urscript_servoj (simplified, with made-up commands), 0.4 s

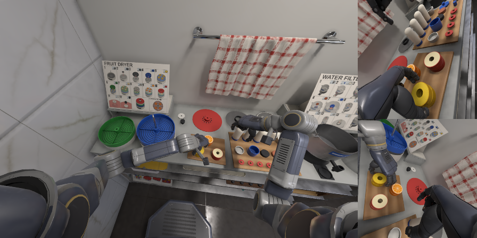R joints 42 28 -21 105 44 -103 -45, 465 -264 992, 6 -3 -100, 72 70 2, 46, tips 15 5 125, 15 88 125, 6 43 74, -10 40 66, -22 40 59. L joints 18 39 -85 90 20 -59 26, 434 -83 853, 6 4 -100, -69 72 -2, 69, tips 15 -5 124, 24 -89 125, 7 -89 125, -10 -40 66, -21 -39 60. Torso joints 643. Base. Head 5 50. Camera 110 6 1500, 64 6 -77, 9 -100 0
right: servoj([0.7257, 0.4880, -0.3710, 1.8283, 0.7617, -1.7985, -0.7874])
right: rq_move(133)
right: set_thumb([0.015, 0.005, 0.125])
right: set_index([0.015, 0.088, 0.125])
right: set_middle([0.006, 0.043, 0.074])
right: set_ring([-0.010, 0.040, 0.066])
right: set_little([-0.022, 0.040, 0.059])
left: servoj([0.3071, 0.6799, -1.4860, 1.5649, 0.3409, -1.0354, 0.4529])
left: rq_move(72)
left: set_thumb([0.015, -0.005, 0.124])
left: set_index([0.024, -0.089, 0.125])
left: set_middle([0.007, -0.089, 0.125])
left: set_ring([-0.010, -0.040, 0.066])
left: set_little([-0.021, -0.039, 0.060])
set_torso([0.643])
set_base([0.000, 0.000, 0.0000])
set_head([0.0881, 0.8732])

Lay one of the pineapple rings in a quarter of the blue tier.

right: set_thumb([0.015, 0.005, 0.124])
right: set_little([-0.021, 0.040, 0.059])
left: rq_move(116)
left: set_thumb([0.015, -0.014, 0.124])
left: set_index([0.024, -0.079, 0.125])
left: set_middle([0.007, -0.080, 0.125])
set_head([0.0901, 0.8703])
